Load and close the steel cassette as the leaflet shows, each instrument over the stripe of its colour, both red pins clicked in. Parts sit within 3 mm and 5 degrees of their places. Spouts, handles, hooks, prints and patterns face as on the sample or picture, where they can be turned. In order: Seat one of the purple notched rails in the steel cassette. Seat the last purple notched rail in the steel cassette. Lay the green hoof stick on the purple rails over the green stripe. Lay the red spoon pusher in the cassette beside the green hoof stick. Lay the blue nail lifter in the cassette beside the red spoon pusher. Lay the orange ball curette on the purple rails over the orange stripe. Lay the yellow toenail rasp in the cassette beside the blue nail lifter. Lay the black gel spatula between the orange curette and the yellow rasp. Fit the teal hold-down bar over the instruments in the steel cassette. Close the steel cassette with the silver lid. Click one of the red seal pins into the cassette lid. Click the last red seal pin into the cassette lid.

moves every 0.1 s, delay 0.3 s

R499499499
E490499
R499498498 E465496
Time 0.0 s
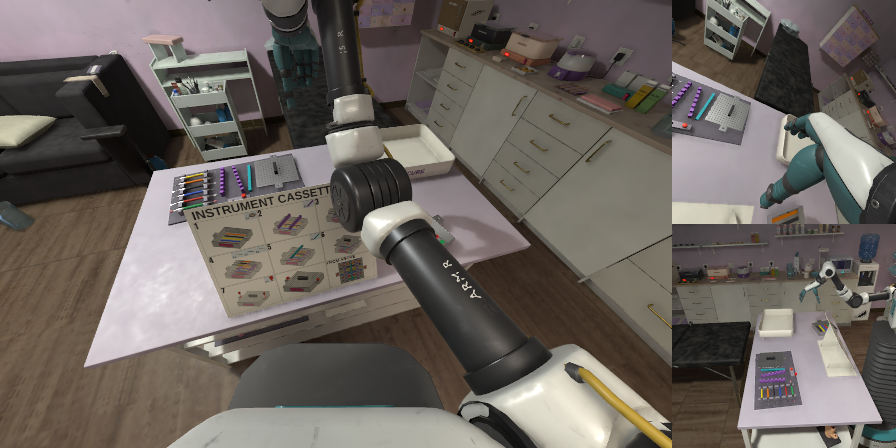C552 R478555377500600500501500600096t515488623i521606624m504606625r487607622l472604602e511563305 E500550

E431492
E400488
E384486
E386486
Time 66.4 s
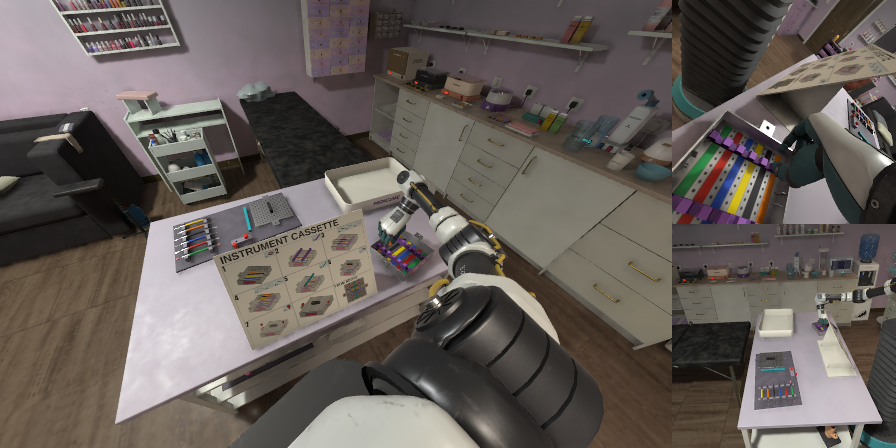C545 R549661378497600502417499444005t515532624i516561625m506543573r490540566l479539559e570599317 E460545

R481469528500533499500t500498501i500501501m500500501r500500501l500500501
R482476525500533500500t499494502i499507502r500500502l500500502
R481481522500532501500
R480487517500531501500r500500501
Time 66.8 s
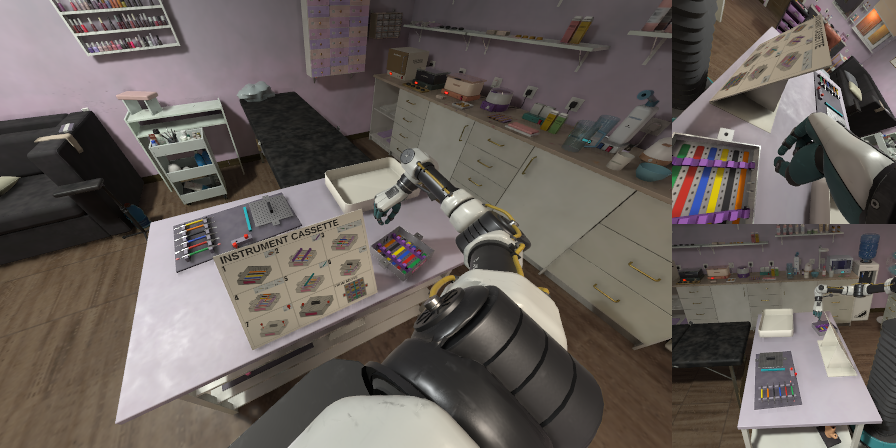C545 R543646387500600502404501474000t516537622i516555623m506543571r490540563l479539558e576591317 E460545

R479492513501529502500
R482496507501522501500
R487499502501514501500
R493500499500507501500
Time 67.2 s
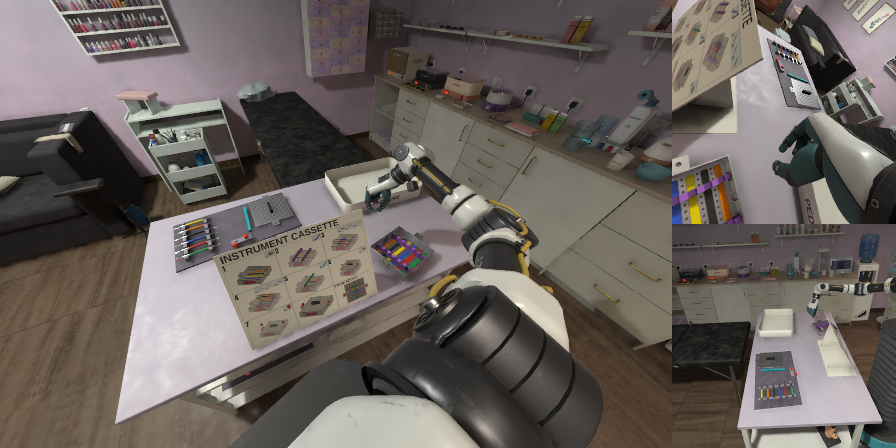C545 R535637398501600501403500524006t515532624i516561625m506543574r490540566l479539559e578589317 E460545

hold
hold
hold
hold
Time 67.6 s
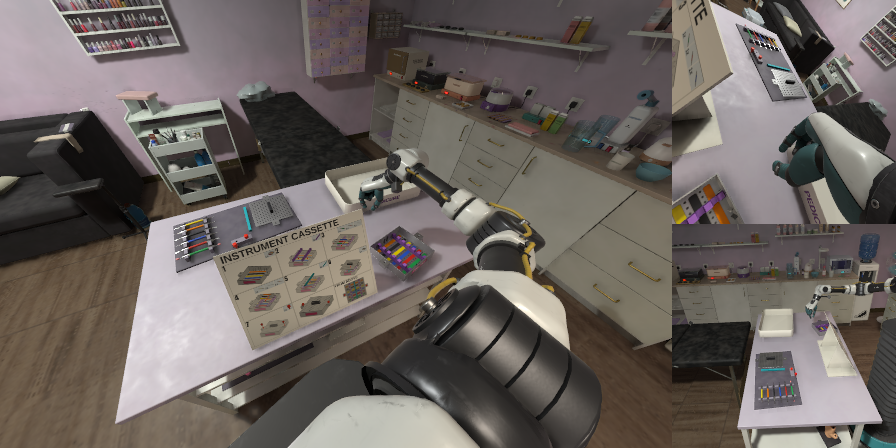C545 R531637399499600502409499541006t515531624i516561625m506543574r490540566l479539560e580589315 E460545

B501503502
B505510509
R497498498 B510521519
B515533528
B519543536
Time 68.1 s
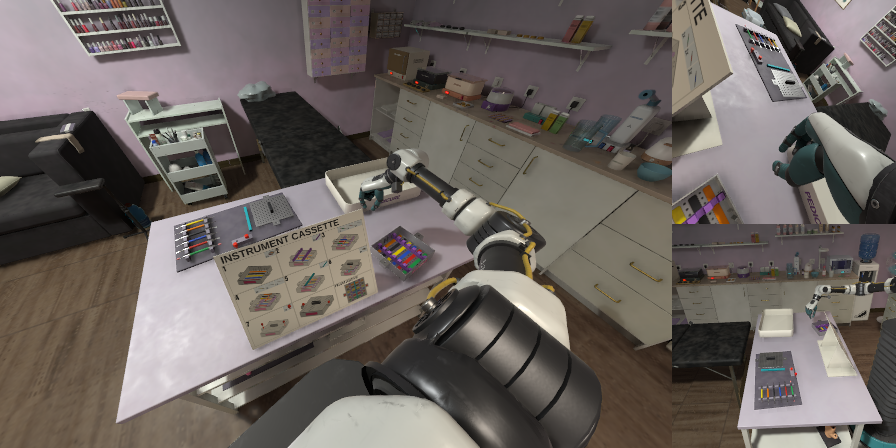C546 R530638399499600502409498541006t515531624i516561625m506543574r490540566l479539560e580589315 E460545

B522550543
B524556548
B525559551
B525558551
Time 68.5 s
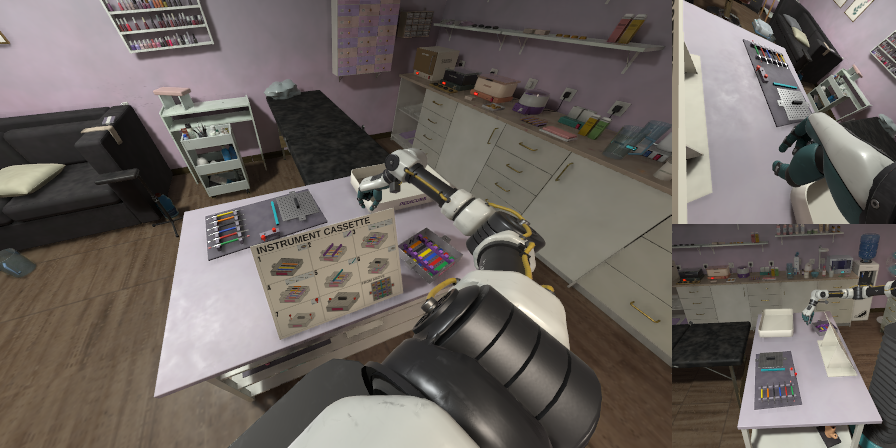C546 R528637398499600502409498541006t515531624i516561625m506543574r490540566l479539560e578589314 E460545

B524557550
B523553546
R502498498 B520547541
B517539534
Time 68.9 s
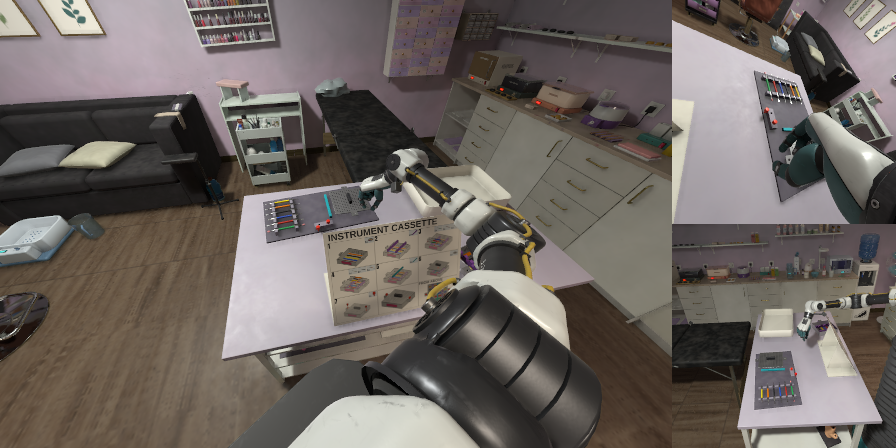C546 R531637399499600502409499541006t515531624i516561625m506543574r490540566l479539560e586589314 E460545

B513529525
B508517515
B503506506
hold
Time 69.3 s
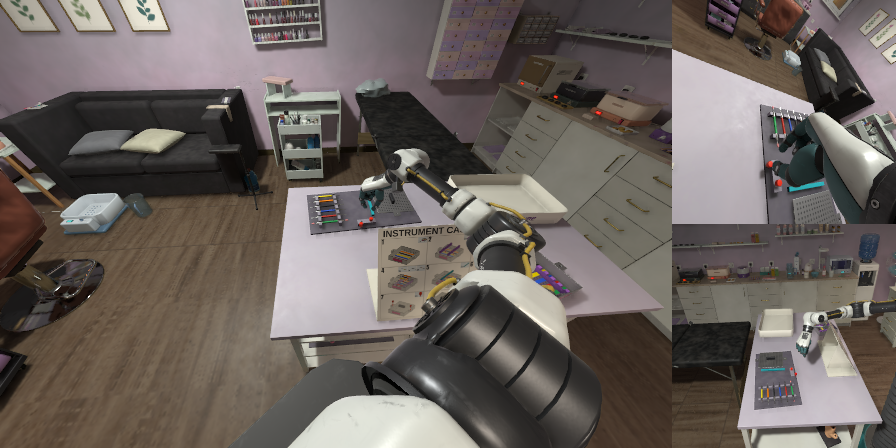C545 R532637399500600502409499541006t515531624i516562625m506543574r490540566l479539560e585589315 E460545

hold
hold
hold
hold
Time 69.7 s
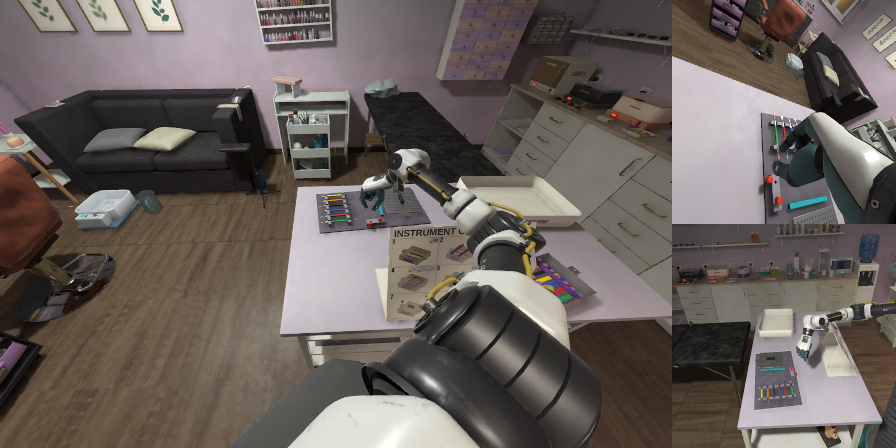C545 R532638400499600502409499541006t515531624i516562625m506543574r490540566l479539560e580589315 E460545

hold
hold
hold
R494498498500503498500
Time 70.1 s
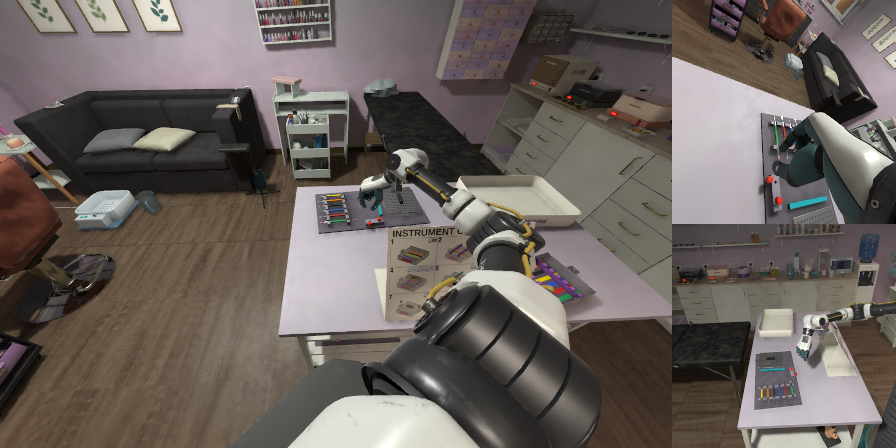C545 R530637399499600502409499541006t515531624i516562625m506543574r490540566l479539560e580589315 E460545

R486497496499507496500
R473496496498514493500
R464496498497522490500
R458500502496528489500
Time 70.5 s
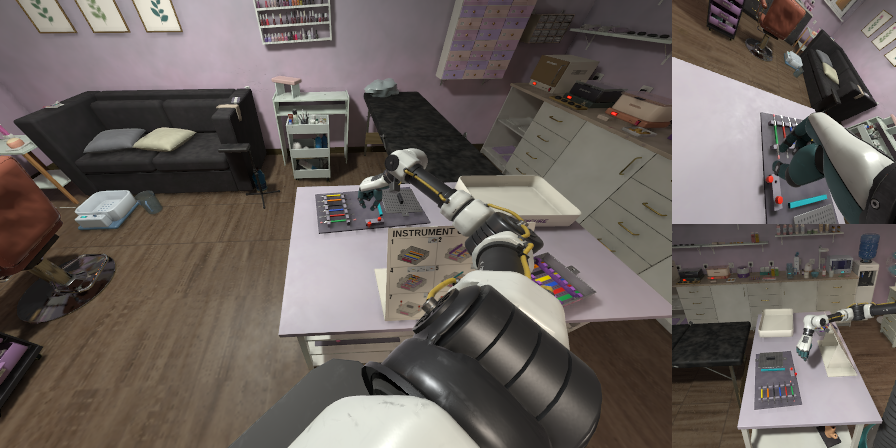C545 R529637399501600501410500543006t515531624i516562625m506543574r490540566l479539560e579590315 E460545

R459506508496532491500
R465516515498533496500
R474526522500534500500
R486538529504532504500
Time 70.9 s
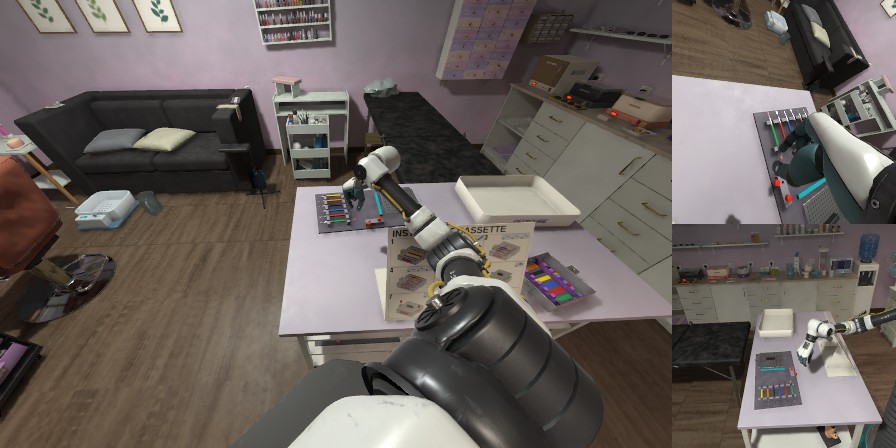C545 R516638399513599494429513569006t515531624i516562625m506543574r490540566l479539560e564605317 E460545

R495545533508530505500
R503546531509524505500
R506540528508518504500
R507529520506512502500
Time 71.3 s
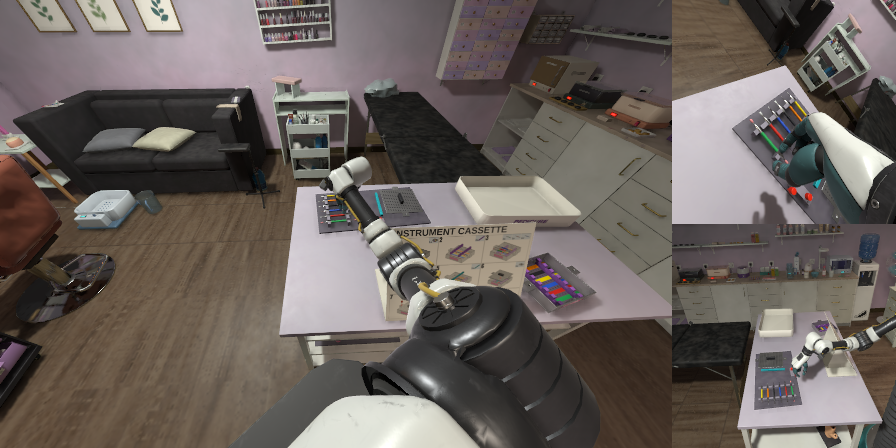C545 R507650410506599490468512594006t515531624i516562625m506543574r490540566l479539560e539615317 E460545

R505518512505507501500
R504508505
R502502500
hold
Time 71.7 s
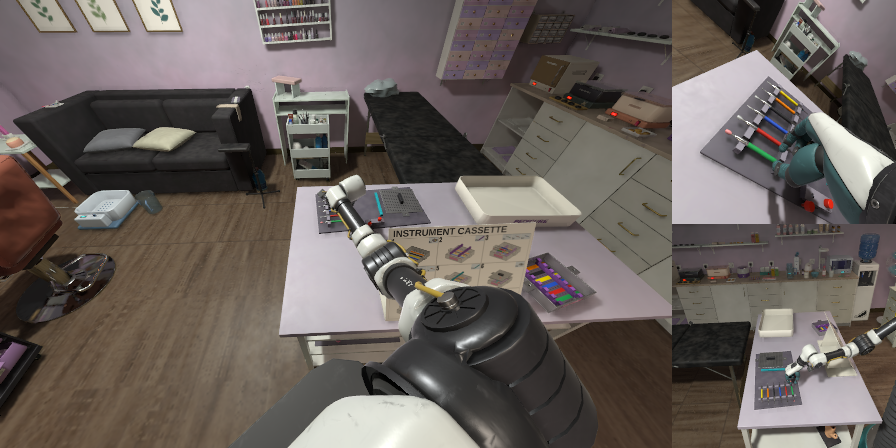C546 R509665420500600498490502599006t515531624i516562625m506543574r490540566l479539560e529615318 E460545

hold
hold
hold
hold
hold
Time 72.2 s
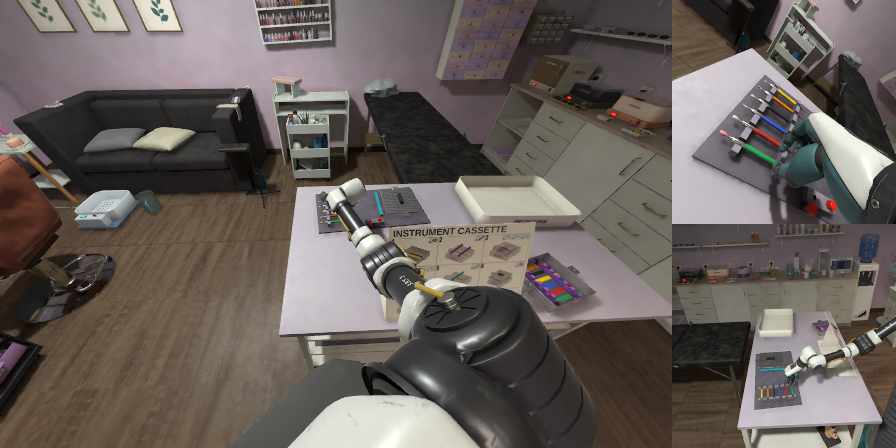C545 R509667422500600500491500600006t515531624i516562625m506543574r490540566l479539560e528614318 E460545

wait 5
R500503498500501500500
R500509498
R500515498
R500517499t500505500i500497500
R500513499
R500508499t500505500i500497500
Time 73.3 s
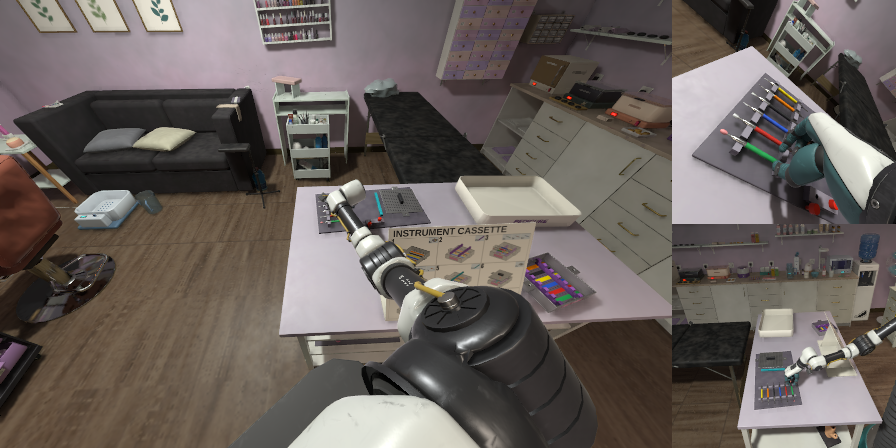C545 R509669421500600500492500600006t515531624i516562625m506543574r490540566l479539560e527614318 E460545

R500503498t500505500i500496500
Rt500501500
Ri500499500
Rt501505498i501496498r500500499l500500499
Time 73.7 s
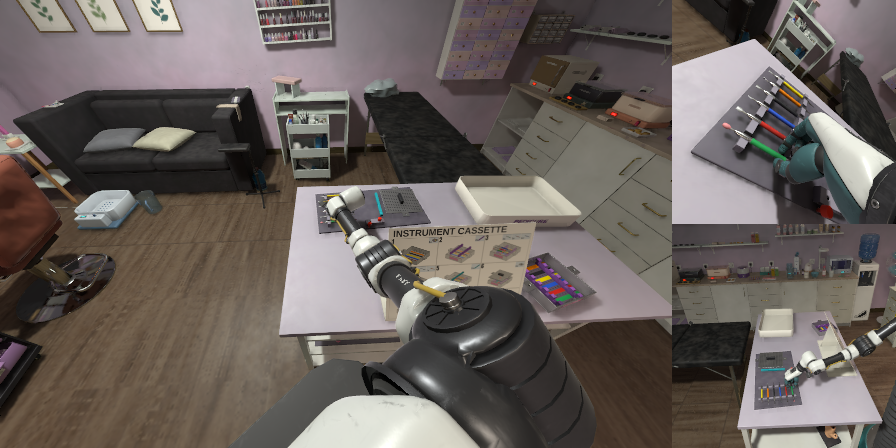C545 R510675422500600500492500600000t515536624i516559625m506543574r490540566l479539560e525613319 E460545

Rt501509497i501492497m500500497r500500497l500500497
R499494498l501500497
R500488498i501493498m500500497r500500497
R499480496m500500497r500500497l501501498
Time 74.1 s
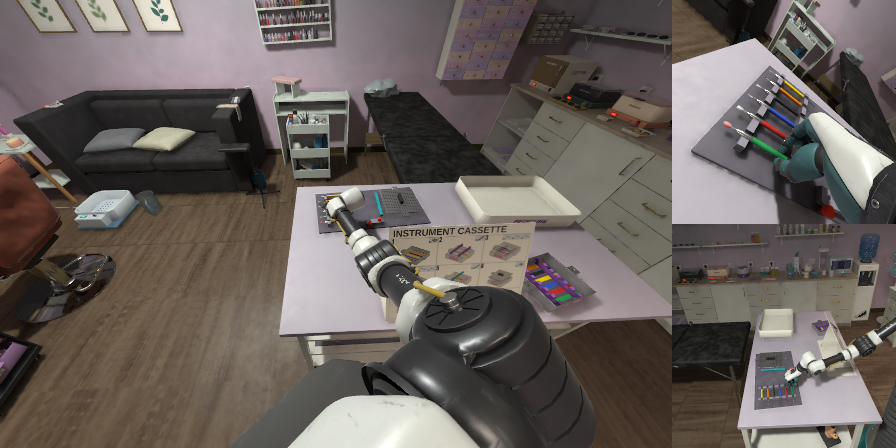C545 R510676422500600500492500600000t515537624i516558625m506543574r490540566l479539559e525614319 E460545

R497474493m500500497l501500498
R494463487500499500500m500500497r500500497l500500498
R493451481498498500500m500500497r500500497l500500498
R496441476496495500500
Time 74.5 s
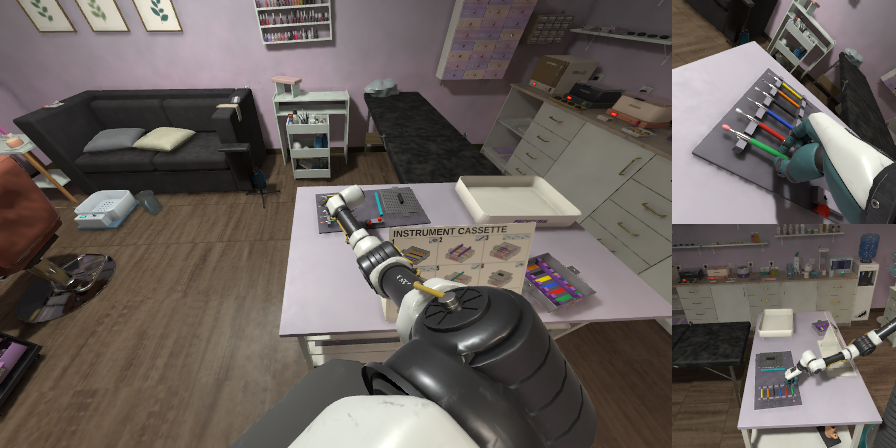C546 R509672421500600500492500600000t515538624i516557625m506544570r490540562l479540556e527615318 E460545

R502436474494491499500m500500497r500501498l500501498
R512441477492486498500
R524454483491481498500m500500497r500501498l500501498
R534472492491478498500
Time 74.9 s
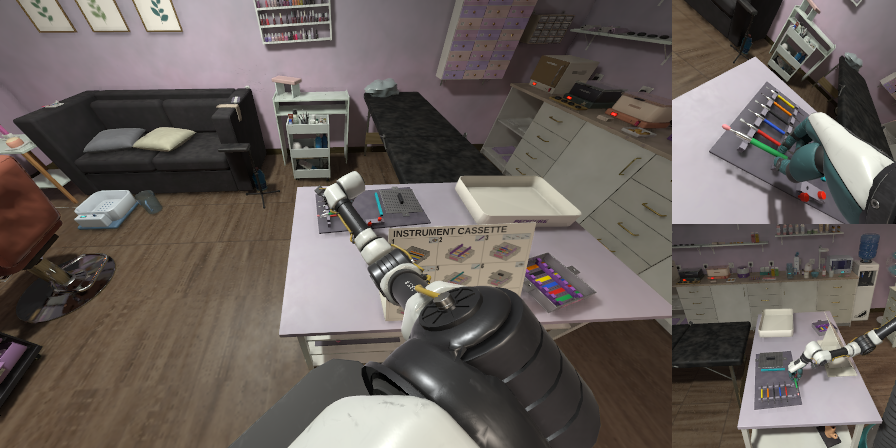C545 R507654415500600498489502599000t515538624i516557625m506544567r490540559l479540553e534617315 E460545

R540492501492477498500
R535503506494481498500m500501499r499501499l500501499
R524506507497488499500
R512505504499493499500
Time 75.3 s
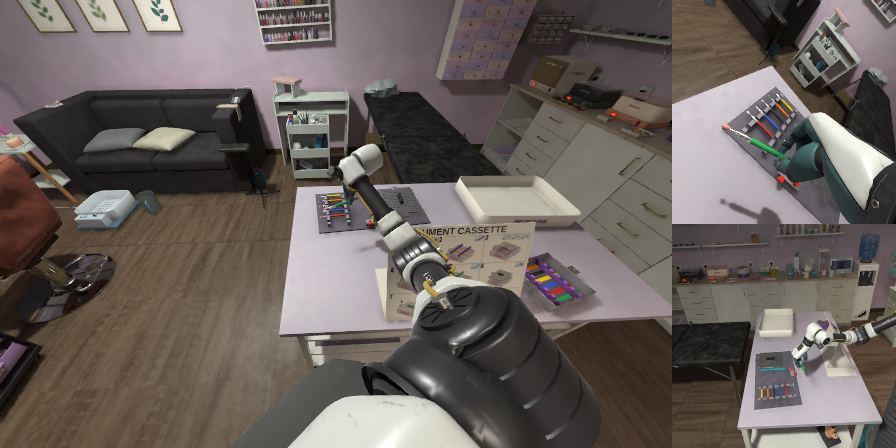C545 R515636408505599488466513593000t515538624i516557625m506544564r491541557l479541551e548610320 E460545

Rr500502500
hold
hold
hold
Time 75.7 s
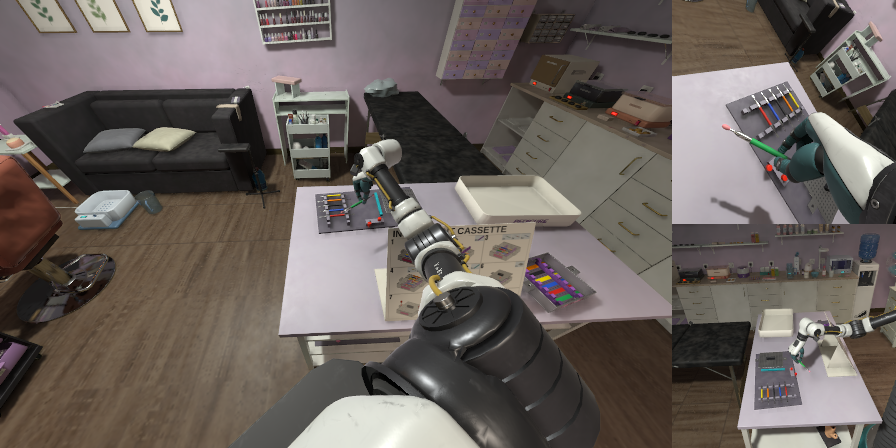C546 R526639410510598483448519583000t515538624i516557625m506545563r490542556l478542551e553604322 E460545

hold
B500498494
B501494484
B501489472
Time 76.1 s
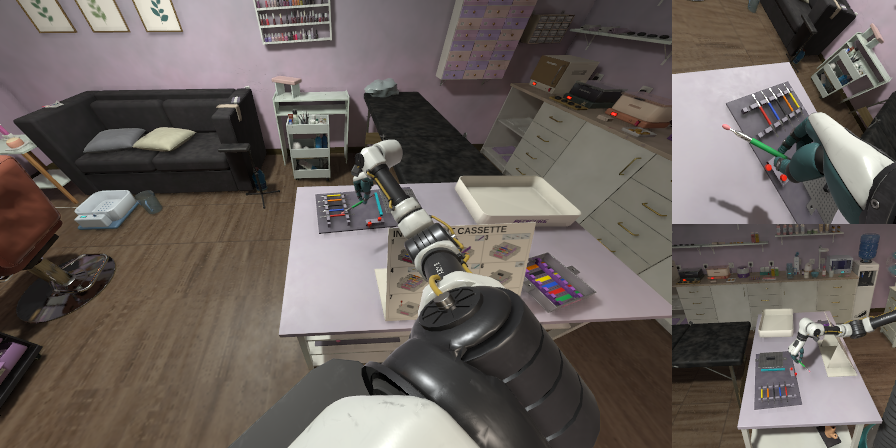C545 R527639410510598484448519583000t515538624i516557625m506545563r490543556l478542551e553604322 E460545

B502484462
B502480452
B502476442
B502474436
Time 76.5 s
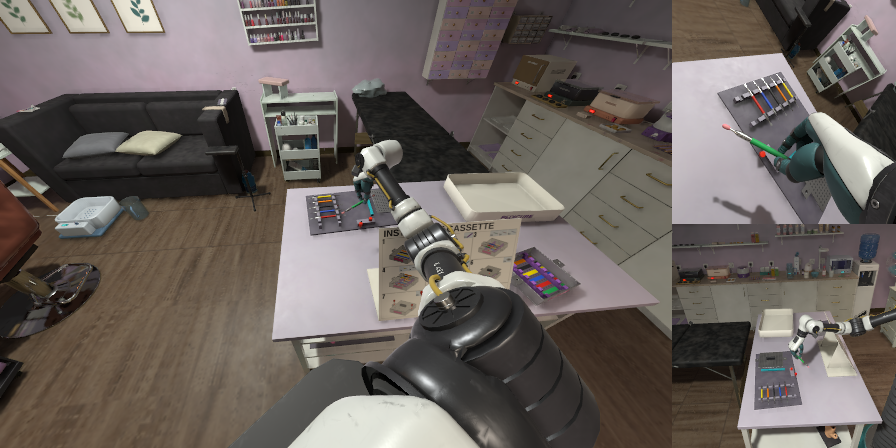C545 R527639410511598484448519583000t515538624i516557625m506545563r490543556l478542551e554604323 E460545

R500497497 B502471429
B502469425
B501469422
B501468421
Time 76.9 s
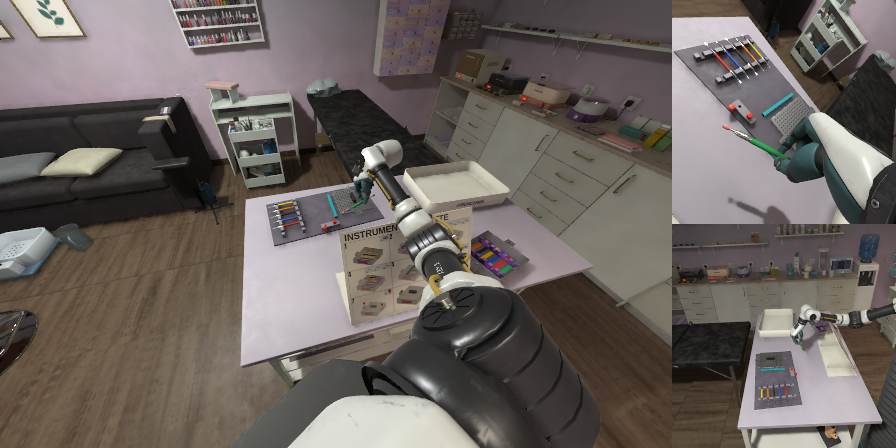C546 R527639410510598484448519583000t515538624i516557625m506545563r490543556l478542551e550604323 E460545

B502469423
B502470426
B502471428
B502474435
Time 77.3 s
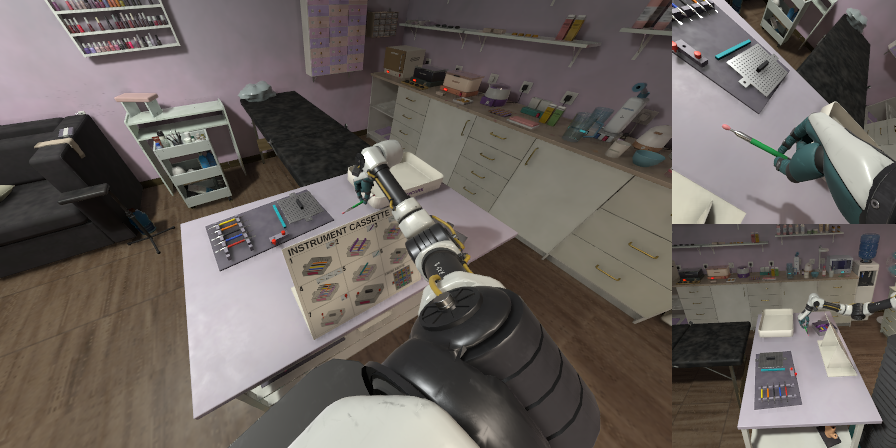C546 R527639410510598484448519583000t515538624i516557625m506545563r490543556l478542551e554604322 E460545

B502477442
B501481452
B501484462
B501489472
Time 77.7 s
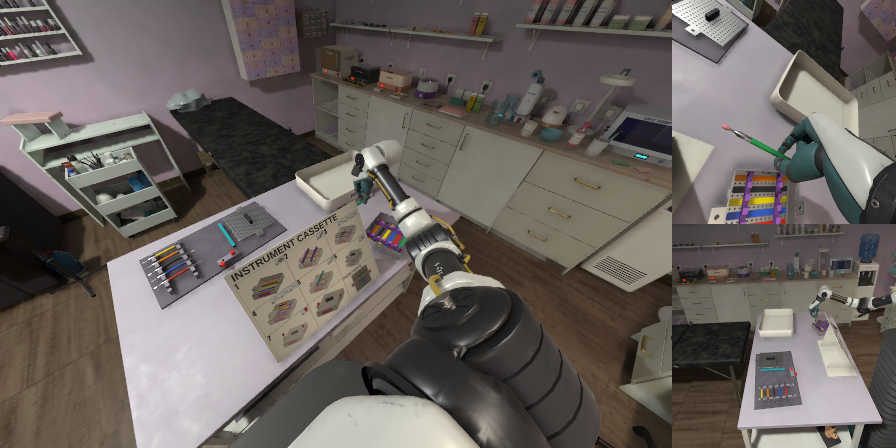C546 R526639410510598484448519583000t515538624i516557625m506545563r490543556l478542551e550604322 E460545

B501494484
hold
hold
hold
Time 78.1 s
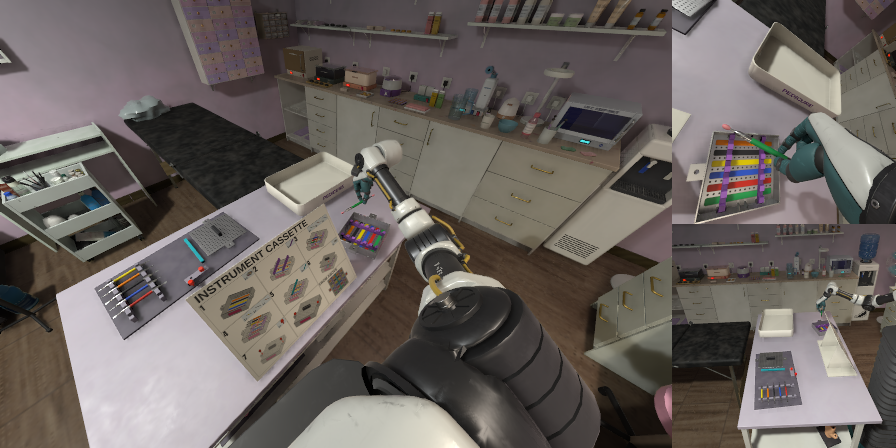C546 R526639410510598484448519583000t515538624i516557625m506545563r490543556l478542551e551604322 E460545

hold
hold
R504502497499497500500
R507507494498494499500
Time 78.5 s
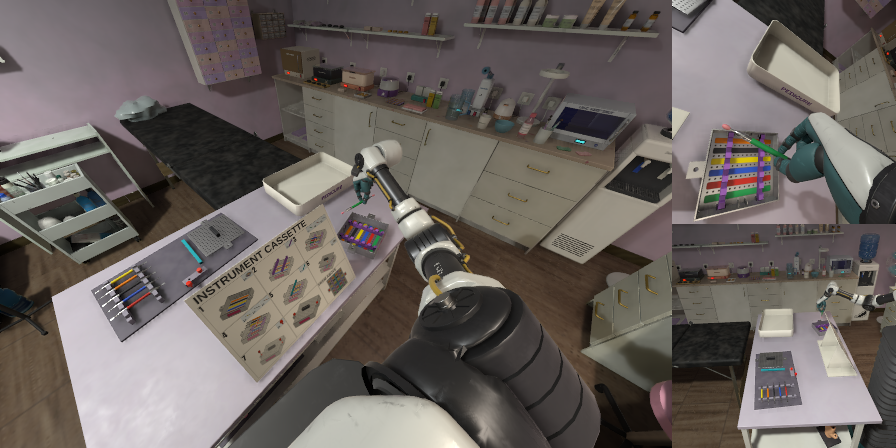C545 R527639410510598484448519583000t515538624i516557625m506545563r490543556l478542551e553604322 E460545

R512515490497489497500
R517524487496485496500
R523534484495480495500
R526542483494478494500
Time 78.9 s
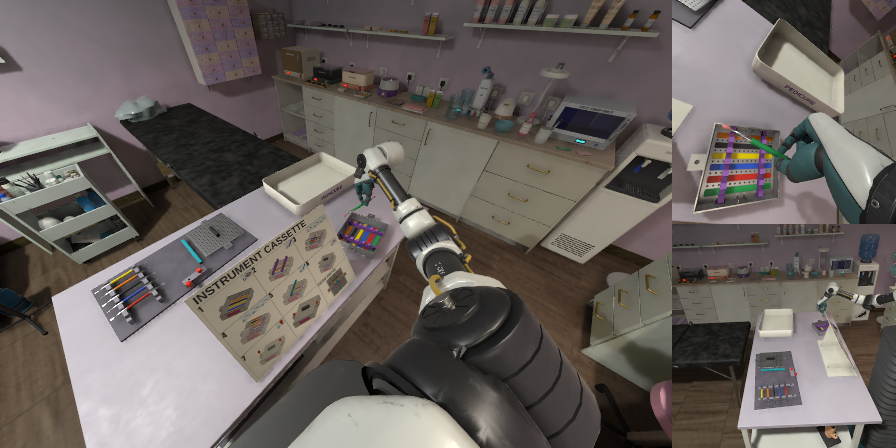C546 R529641409512598482443522579000t515538624i516557625m506545563r490543556l478542551e554604322 E460545

R523540484495480494500
R518535486496483495500
R512525490498488496500
R506515494499493497500
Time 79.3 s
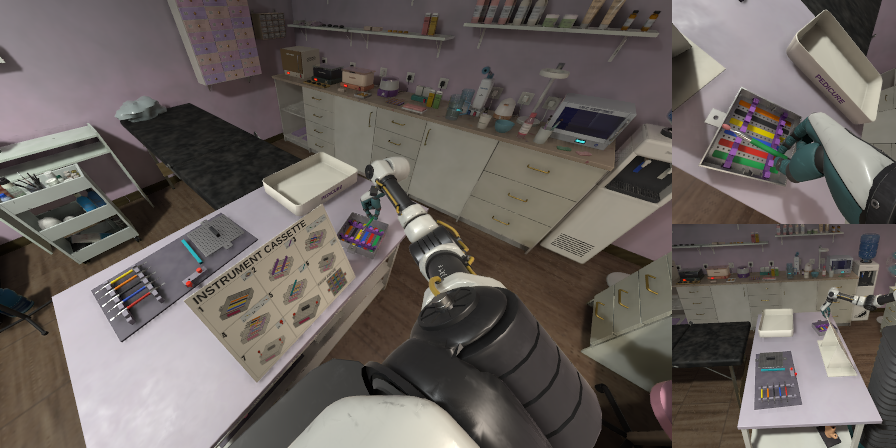C545 R538657403525595480426532559000t515538624i516557625m506545563r490543556l478542551e555605321 E460545

R502506496
hold
hold
hold
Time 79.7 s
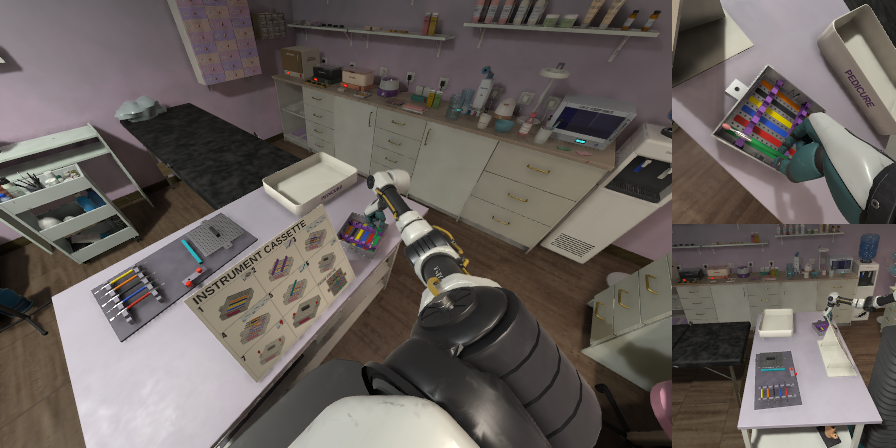C546 R543667400532593481419537546000t515538624i516557625m506545563r490543556l478542551e553606320 E460545

hold
hold
hold
hold
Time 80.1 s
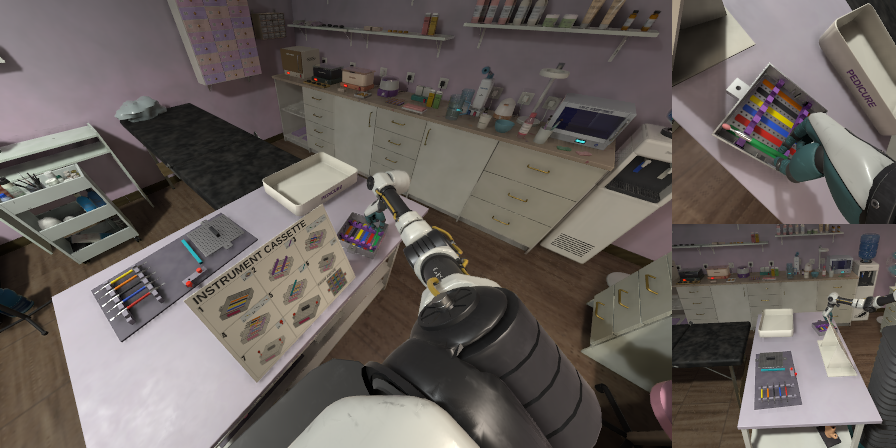C545 R543667400532593481420537546000t515538624i516557625m506545563r490543556l478542551e553607320 E460545

hold
Rt500507498i501492497
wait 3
R502499500497502501500
R502502501495503503500
R501510501496502503500
